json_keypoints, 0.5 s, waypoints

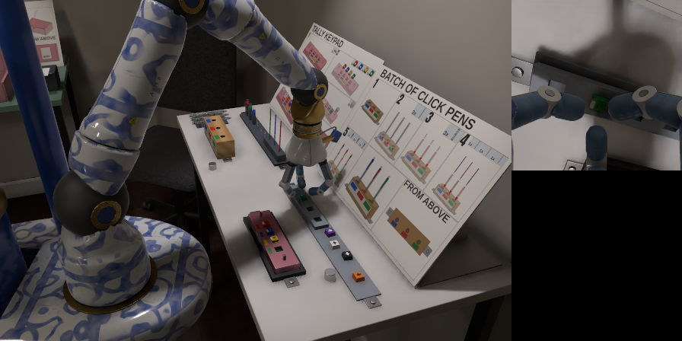R 431 252 30, 0 0 -100, 10 -100 0, 22, tips 0 -19 132, 16 10 133, -16 9 133. Camera 306 -586 596, 2 86 -52, 100 -3 -2
{"arm": {"points": [431.3, 252.4, 150.3, 428.8, 273.2, 30.3, 432.8, 231.7, 30.2], "thumb": [0.0, -18.9, 132.2], "index": [16.4, 9.6, 132.6], "middle": [-16.1, 9.1, 132.9]}}

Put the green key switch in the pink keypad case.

{"arm": {"points": [431.2, 251.5, 132.5, 428.8, 272.4, 12.5, 432.8, 230.7, 12.5], "thumb": [0.0, -19.0, 132.2], "index": [16.8, 10.0, 132.7], "middle": [-16.2, 9.3, 132.8]}}
